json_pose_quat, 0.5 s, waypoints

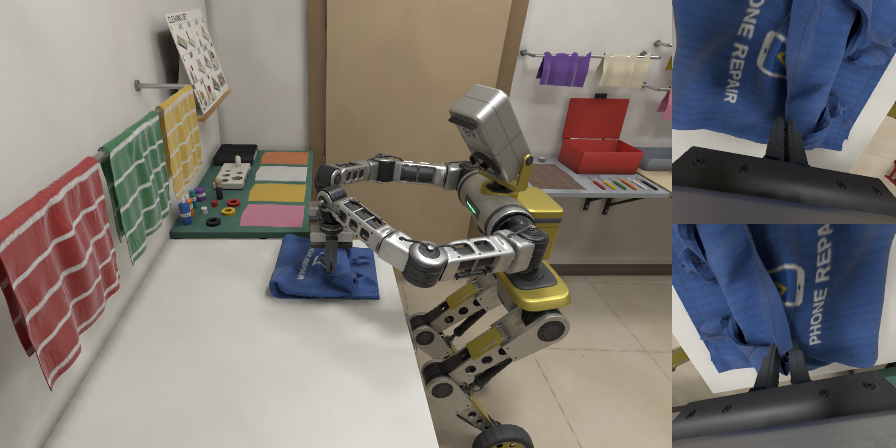R 532 -33 848, 0 -1 -100, 100 -2 0, 14. L 528 119 851, 0 0 -100, -100 2 0, 3. Base. Camera 581 1110 1526, -6 -88 -48, -100 5 2
{"right": {"position": [0.532, -0.033, 0.848], "rotation": [0.003, 0.714, 0.700, -0.003], "gripper": 0.014}, "left": {"position": [0.528, 0.119, 0.851], "rotation": [0.001, 0.699, -0.715, 0.001], "gripper": 0.003}, "base": [0.000, 0.000, 0.000]}

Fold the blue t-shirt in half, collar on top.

{"right": {"position": [0.532, -0.033, 0.849], "gripper": 0.007}, "left": {"gripper": 0.000}}
